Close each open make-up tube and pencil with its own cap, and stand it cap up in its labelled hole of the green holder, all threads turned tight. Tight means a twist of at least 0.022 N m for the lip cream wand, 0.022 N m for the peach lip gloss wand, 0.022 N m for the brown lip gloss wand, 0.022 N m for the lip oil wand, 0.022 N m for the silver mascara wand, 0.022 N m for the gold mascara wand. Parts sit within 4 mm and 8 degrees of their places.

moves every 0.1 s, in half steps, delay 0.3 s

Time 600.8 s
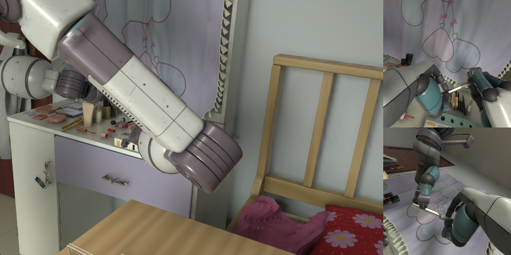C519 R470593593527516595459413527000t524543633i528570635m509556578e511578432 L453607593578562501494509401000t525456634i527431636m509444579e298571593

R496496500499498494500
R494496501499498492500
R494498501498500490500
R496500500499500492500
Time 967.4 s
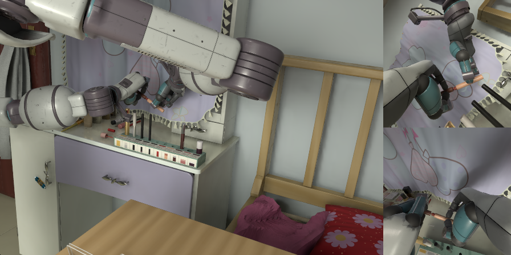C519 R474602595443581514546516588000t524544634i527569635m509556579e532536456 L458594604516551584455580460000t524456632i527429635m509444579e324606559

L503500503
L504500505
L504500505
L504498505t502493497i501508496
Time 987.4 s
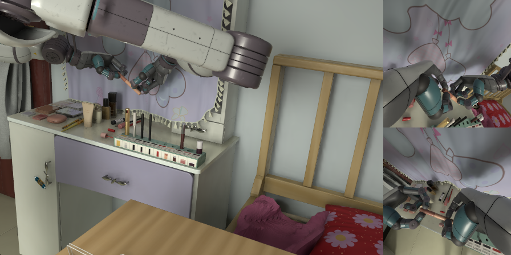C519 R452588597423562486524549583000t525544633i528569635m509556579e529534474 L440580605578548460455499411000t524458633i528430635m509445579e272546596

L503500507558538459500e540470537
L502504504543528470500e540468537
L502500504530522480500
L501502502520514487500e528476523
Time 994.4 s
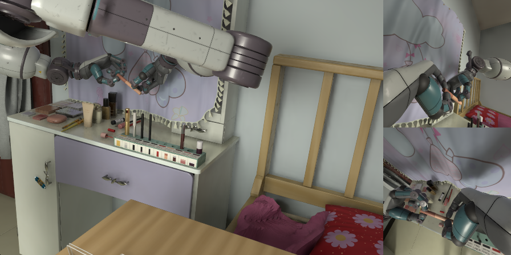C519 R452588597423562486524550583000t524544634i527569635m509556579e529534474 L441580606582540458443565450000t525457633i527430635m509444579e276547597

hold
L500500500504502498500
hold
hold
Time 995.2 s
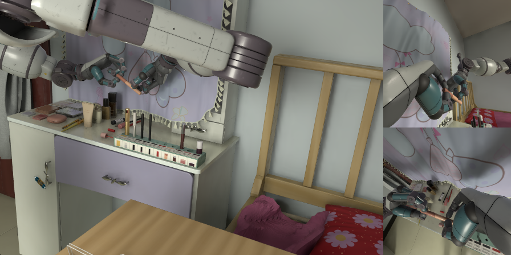C519 R452588597423562486524550583000t524544634i527569635m509556579e529534474 L441580606581539457446579470000t525457633i527430635m509444579e282543602

R500500500500498500500t500499500
Rt501499500i500502500
Rt501498500
Rt500495500i499505500m500500501
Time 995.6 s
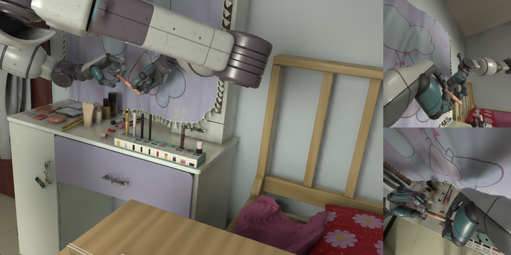C519 R452588597423562486525550583000t524543634i527569636m509556579e529534474 L441580606581539457446579470000t524457633i528430635m509444579e282543602

Rt500492500i499509500m500499506
R507496501t500490501i499512500m500498509
R514490502t500489501i499512500m500498509 L500498500
R524484505502500499500t500489501i499511500m500500508 L501492502492502497500
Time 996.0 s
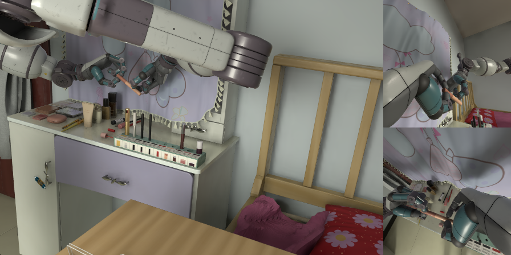C519 R452588597423562486524550583004t524539634i527573636m509555579e529534474 L441580606581539457446579470000t524457633i528430635m509444579e282543602

R532482503504498498500t499489504i498511502 L501482506481502496500
R543488498511492491500t496489509i497510507m500501503 L500466511463502495500
R552496494519484483500t496490514i497509512m500501502e509486476 L503450516448502490500
R566502490528476474500t499493513i498506512e510486469 L503440516435502487500
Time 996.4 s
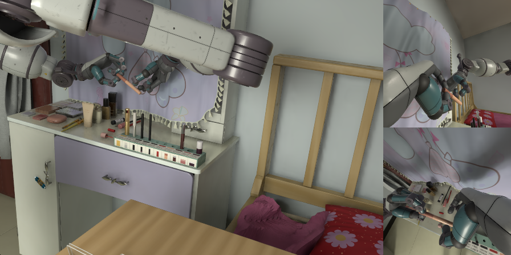C519 R456585598423562486524549584024t524526635i525588636m509554590e530533474 L441579606581536455447579468000t524457633i528430635m509444579e282543602

R578502489533470470500t500497506 L502436519429502488500
R586506486534464468500t500497502i499503504 L501434522425504485500
R586504486533462466500t499497500 L501434526427504482500e505514498
R586508486530460465500t499500500 L501438528428506480500
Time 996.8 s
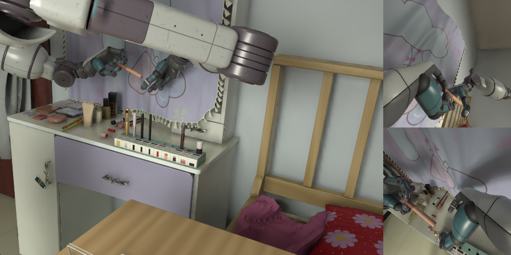C519 R465585597431571487520536591041t521515648i522599648m509555593e531531470 L441570608582516445451568446000t524457633i528430635m509444579e283544602

R586508486528458464500t500501499 L501438532429506477500
R587506488525458463500t499501500e504490481 L498444536429508477500
R586506486521456464500t501500500e504488485 L497452537428508475500
R584506487519454463500e503490492 L496454539429508473500
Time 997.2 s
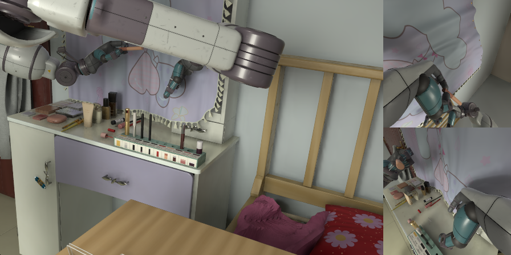C519 R486587594456589490497509600045t520513650i521602651m509555593e533531462 L441553614579473445454534418000t524457633i528430635m509444579e283546601

R586512486514454463500e502494495 L497464538431508472500
R587510488511454460500 L496468541432510471500
R584508487509454461500 L496476541432510469500
R578508487505456463500 L497484538431510467500
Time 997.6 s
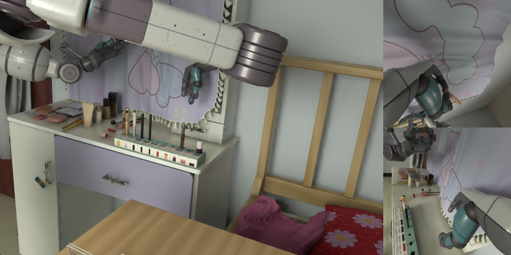C519 R502588592479598494471499596044t521514650i521602651m509555593e534529459 L440543621570441460453504412000t524457633i528430635m509444579e286551600

R571508488502460466500 L499492538433510466500e525534491
R553506492501470473500 L500500535433510466500e527532492
R535506495498480481500 L502506534434508464500e528534490
R516502497 L503516531434508464500
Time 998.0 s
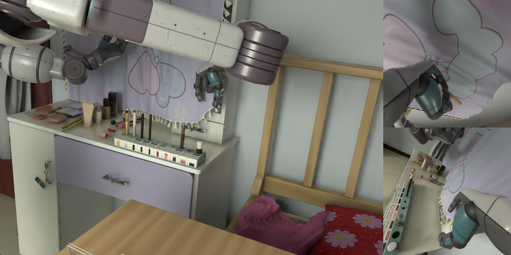C519 R520590590506600499443504582044t521514650i521602651m509555593e534528459 L438537631553416490444475421000t524457633i528430635m509444579e289557598

L506520528435508461500
R500500500500500500500 L509530520435508461500
R500500500 L513534514435508461500e538542483
L517542510436506460500e540540482
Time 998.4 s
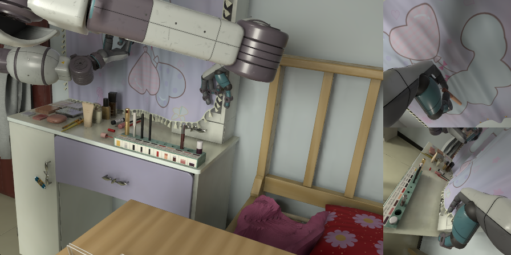C519 R529591589519598501432513572044t521514650i521602651m509555593e534527460 L438538641528410533429457444000t524457633i528430635m509444579e294564596

L519548504436504460500
L524552496436504460500
L528556490436504460500
L533560481436502459500e553548468
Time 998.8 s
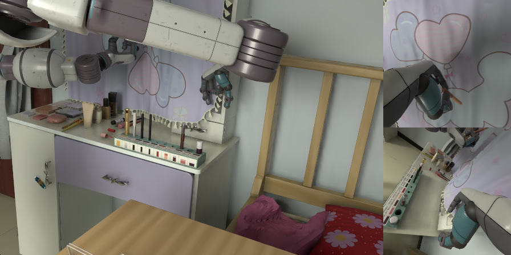C519 R529591589519598501432512572044t521514650i521602651m509555593e534527460 L439545645510425565417458464000t524457633i528430635m509444579e302572592

L536562473436500460500e557548466
L541562464436498460500e561550460
L544566456435498461500e564552452
L551562447435496461500e569550448
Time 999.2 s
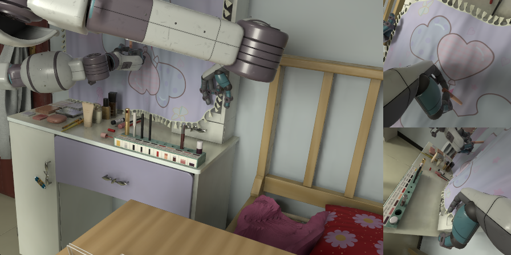C519 R529591589519598501432512572044t521514650i521602651m509555593e534527460 L444558645495459591406472482000t524457633i528430635m509444579e312583586

L554562439435496463500
L557560431436494465500
L557556427438494468500
L557550420439492470500
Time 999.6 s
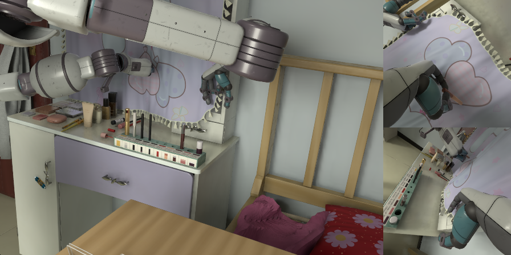C519 R529591589519598501432512572044t521514650i521602651m509555593e534527460 L452572637488505599401493488000t524457633i528430635m509444579e324593577

L556544418440492472500e566522457
L556538414441490476500e553496496
L556530414445490479500e543474527
L555526412445490479500e546480515
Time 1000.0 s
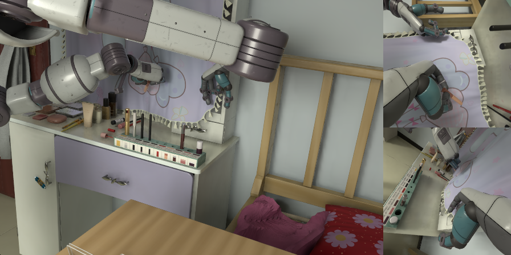C519 R529591589519598501432512572044t521514650i521602651m509555593e534527460 L465587619491554584402511482000t524457633i528430635m509444579e340602564

L554522410444492481500e548490499
L554516406443492484500e551494493
L554508406445490485500e548484500
L550510406447490489500e548492490
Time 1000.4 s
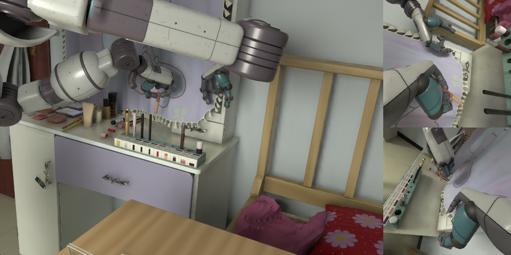C519 R529591589519598501432512572044t521514650i521602651m509555593e534527460 L475594603495580560406517471000t524457633i528430635m509444579e349600564

L546510412449492490500e541492493
L536516427457494493500e529498487
L526520449470496496500
L514520472481498497500
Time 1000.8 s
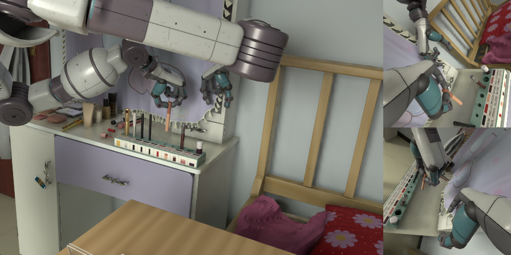C519 R529591589519598501432512572044t521514650i521602651m509555593e534527460 L488598580502598522410512458000t524457633i528430635m509444579e359598563

L506516489
hold
hold
hold
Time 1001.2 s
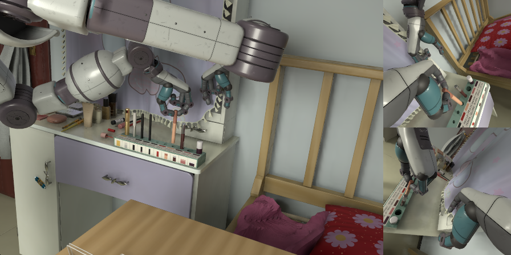C519 R529591589519598501432512572044t521514650i521602651m509555593e534527460 L492602570505600503412505453000t524457633i528430635m509444579e364599559

hold
L500502500
L500504500504500498500
L498508501
L498510501
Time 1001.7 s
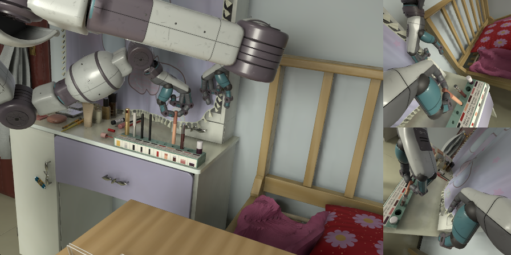C519 R529591589519598501432512572044t521514650i521602651m509555593e534527460 L492602570505600503412506454000t524457633i528430635m509444579e364599559

L500510500
L502512499
L500512500
L500512500499500498500
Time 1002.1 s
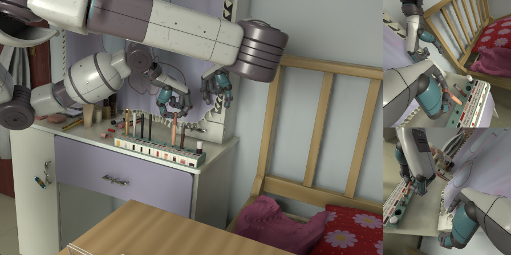C519 R529591589519598501432512572044t521514650i521602651m509555593e534527460 L492604570506600505412507454000t524457633i528430635m509444579e363600558

L500510500
L500510500
L500510500
L500512500
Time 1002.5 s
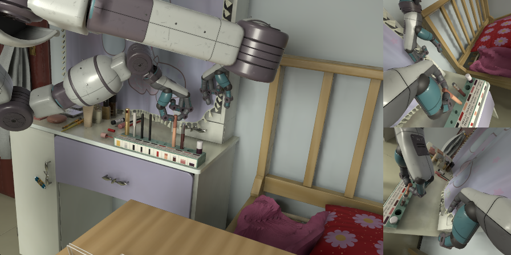C519 R529591589519598501432512572044t521514650i521602651m509555593e534527460 L492606570506600504412507454000t524457633i528430635m509444579e362601558

L500512500
L500512500
L498512501
L498512501
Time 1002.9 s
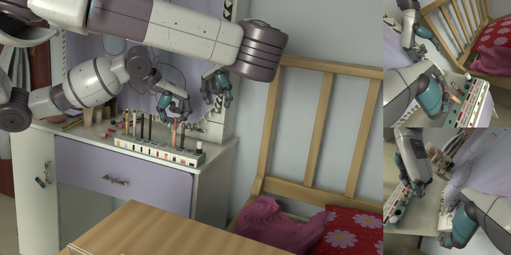C519 R529591589519598501432512572044t521514650i521602651m509555593e534527460 L493608570506600504412508454000t524457633i528430635m509444579e361601557

L500510500
L500508500
L500506500
L500506500
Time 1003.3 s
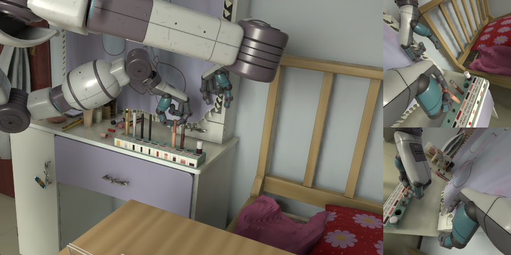C519 R529591589519598501432512572044t521514650i521602651m509555593e534527460 L492611570506600504412508454000t524457633i528430635m509444579e360602556

hold
hold
L500500500
hold
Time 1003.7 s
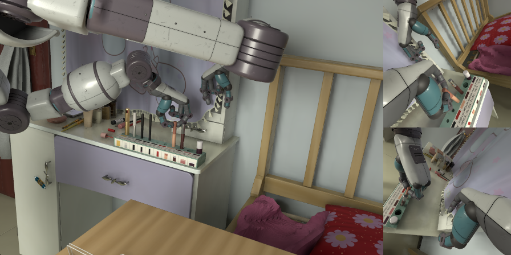C519 R529591589519598501432512572044t521514650i521602651m509555593e534527460 L492612570506600504412508454000t524457633i528430635m509444579e359602556

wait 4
Lt501496498i501505497
Lt500499500i500501500
Lt500501500i500499500
hold
Lt500501500i500499500
Lt500501500i500499500
Lt500504500i499496500
Lt501507501i499491499m500501506
Lt501506500m500502509
Lt500502500i499496500m500502509
Lt500498500m500500508
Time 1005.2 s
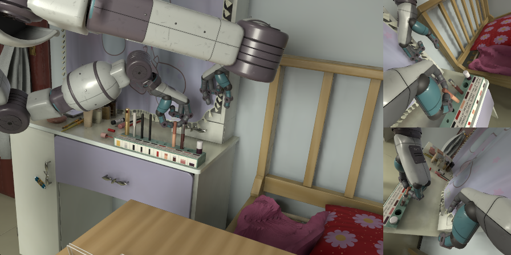C519 R529591589519598501432512572044t521514650i521602651m509555593e534527460 L492612570506600504412508454004t524460633i527427635m509444579e359602556

hold
Lm500499504
hold
hold
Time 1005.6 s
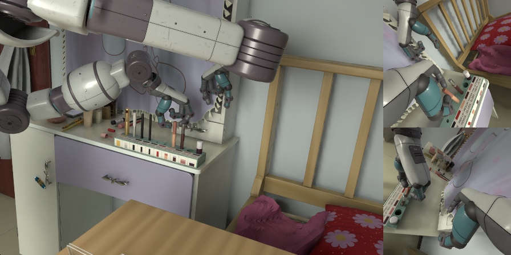C519 R529591589519598501432512572044t521514650i521602651m509555593e534527460 L492612570506600504412508454011t524465633i526420635m509447588e359602556

R487502501 L500492500t500499500i500501500
R470502502 L499482498t500499499i500502499
R443506505 L497468499t500501500i500501500
R421510509 L494460501500498500500t500499500i500502500
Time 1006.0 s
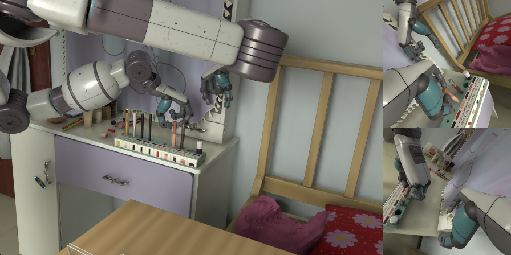C519 R529591589519598501432512572044t521514650i521602651m509555593e534527460 L492612570506600504412508454009t524463633i526420635m509446592e359602556

R402514515 L475460502500492500500t500496499i500504499m500500497
R396516522e493508529 L451468502498486501500t500499500i500501500m500500501e473496523
R395520529e491510539 L419482505496476502500i500499500m500500501e444498531
R397524535e488514547 L397488510496470502500e433510512
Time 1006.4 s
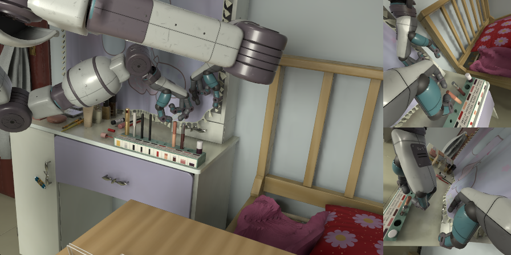C519 R516593590519598501432513572044t521514650i521602651m509555593e534528461 L492605570506600504412508453008t524462633i526422635m509446592e361601557

R401526539e482522554 L388494515496466502500e432530475
R408528543e478522560 L387496517496464502500
R413530550e475524566 L391498524497462503500
R414536558e469526573 L392502533497462503500
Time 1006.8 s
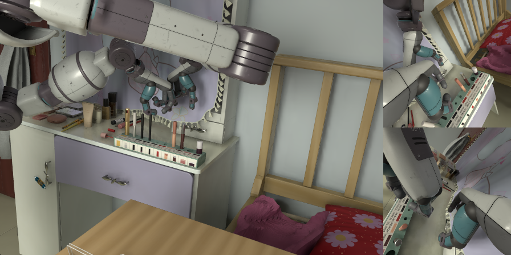C519 R496597596520598501432513572044t521514650i521602651m509555593e532530468 L475601571506600504421507439007t524461633i526422635m509446593e352602560

R416540563e464528577 L395506540497462503500
R422538570e460528581 L398506547497462503500
R426542574e452530585 L403510552498462505500
R430548579e446532585 L408514554498462505500
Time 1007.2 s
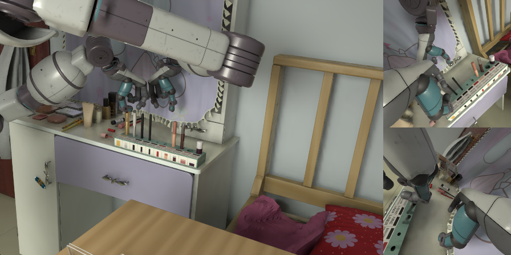C519 R480603604519598501432513572044t521514650i521602651m509555593e527535482 L456601575505600503437505423007t524462633i526422635m509446593e338607555

R434552584e440530586 L411514561497462503500
R441558583e435532581 L414518567497462503500
R454560569e441530565 L417520574499462503500
R470554551 L423522578499464503500
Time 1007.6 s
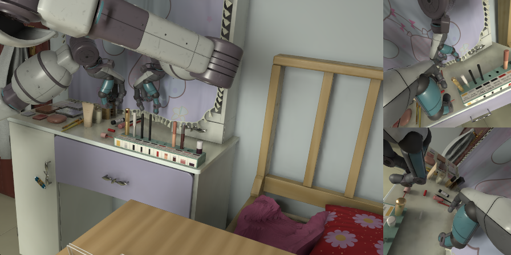C519 R463612621519598500432513572044t521514650i521602651m509555593e517541499 L434603586503600502462503408007t524462633i526422635m509446593e326609552

R487542525 L430524579500466504500
R496524511 L442522572500470504500
R503510501 L459516555501476502500
L473512538501484502500
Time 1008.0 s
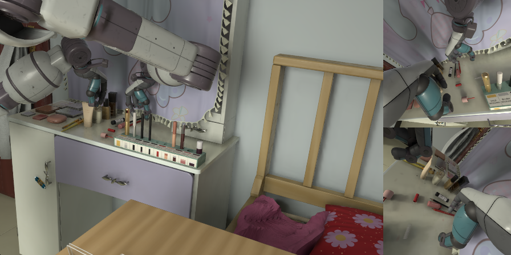C519 R455624634519598500432513572044t521514650i521602651m509555593e505547513 L417607601502600500486500401007t524462633i526422635m509446593e317609551

hold
L496502506
hold
hold
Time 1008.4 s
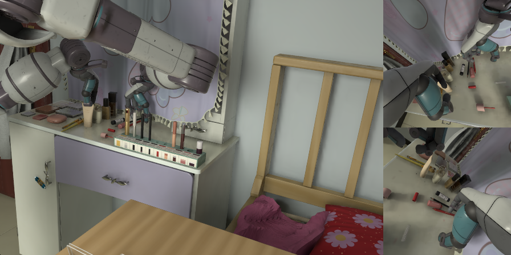C519 R454626635519598501432513572044t521514650i521602651m509555593e503549514 L409610611500600500501500400007t524462633i526422635m509446593e314609550

hold
R498502501
R497504503500502500500
R495508502
R496510502500502500500
R498512501
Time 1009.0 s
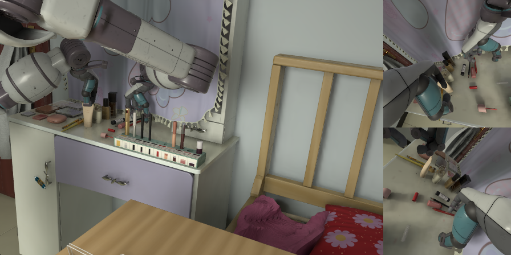C519 R454626635520598501432513572044t521514650i521602651m509555593e503549513 L409610611500600500501500400007t524462633i526422635m509446593e314609550

R500512500
R500510500
R500508500
R500506500
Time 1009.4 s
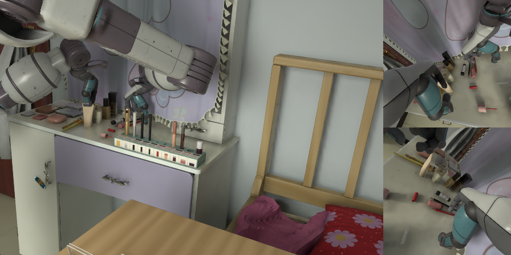C519 R454628635520598501433513573044t521514650i521602651m509555593e502550514 L409610611500600500501500400007t524462633i526422635m509446593e314609551

R499506498
R500506500
R500504500
R500504500
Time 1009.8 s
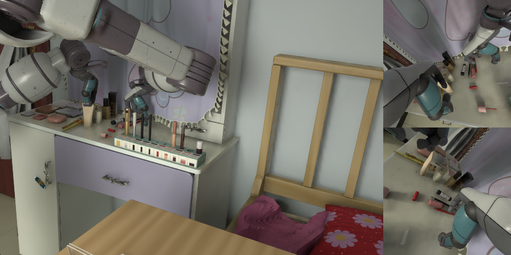C519 R454630635519598501433513573044t521514650i521602651m509555593e502550514 L409610611500600500501500400007t524462633i526422635m509446593e314609551

hold
hold
R500500500
hold
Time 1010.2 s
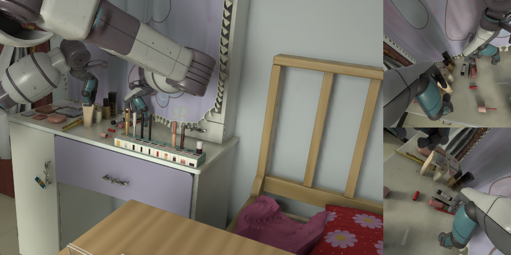C519 R454630635519598501433512573044t521514650i521602651m509555593e502551514 L409610611500600500501500400007t524462633i526422635m509446593e314609551

Ri501500500
hold
hold
hold
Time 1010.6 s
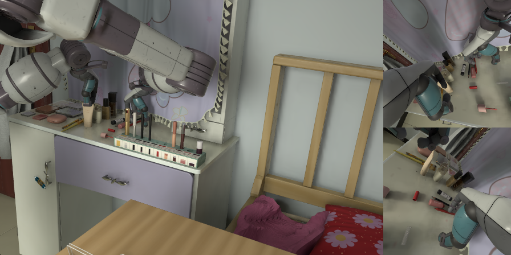C519 R454630635519598501433512573044t521514650i521602651m509555593e502551514 L409610611500600500501500400007t524462633i526422635m509446593e314609550

R504500498
R505502496i500500499
R509502490
R511502486
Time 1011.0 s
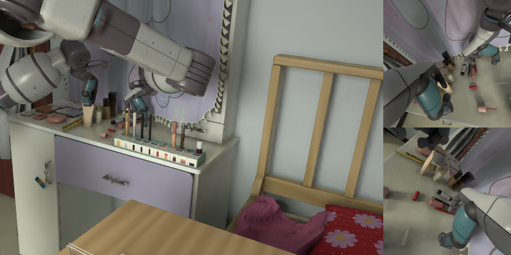C519 R454630635519598501433513573044t521514650i522602651m509555593e502551514 L409610611500600500501500400007t524462633i526422635m509446593e314609550

R516500482
R517500479
R518502477i500500501
R517500475
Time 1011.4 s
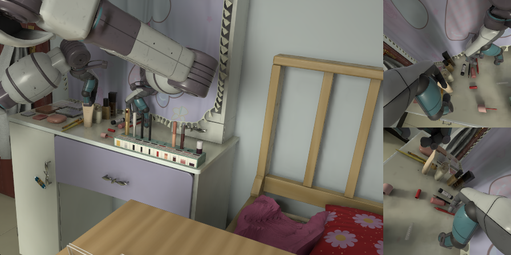C519 R456631633520598501433513573044t521514650i522602650m509555593e503551512 L409610611500600500501500400007t524462633i526422635m509446593e314609551

R519500474
R520500476
R518502477
R520502476
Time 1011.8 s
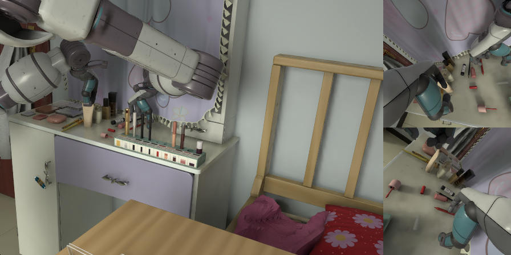C519 R459631628520598501433513573044t522514650i522603651m509555593e506551508 L409610611500600500501500400007t524462633i526422635m509446593e314609550

R518502477
R518502477i499500500
R515500480e514492483
R512500484
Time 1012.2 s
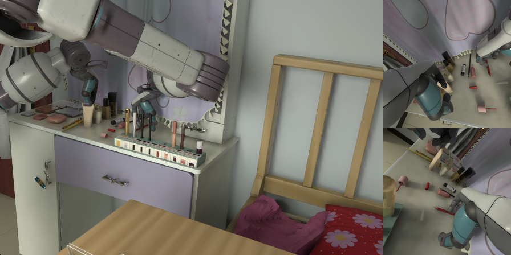C519 R463631623519598501433512573044t521514650i522602651m509555593e510551503 L409610611500600500501500400007t524462633i526422635m509446593e314609550

R509500491i500499500
R506502493
hold
hold
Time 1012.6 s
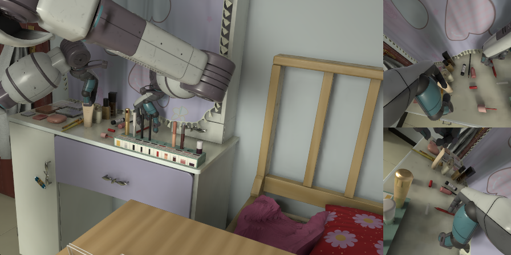C519 R466631620520598501433512573044t521514650i521602651m509555593e513550499 L409610611500600500501500400007t524462633i526422635m509446593e314609550

R500498500i501500500
R500494500
R501492502
R500492500
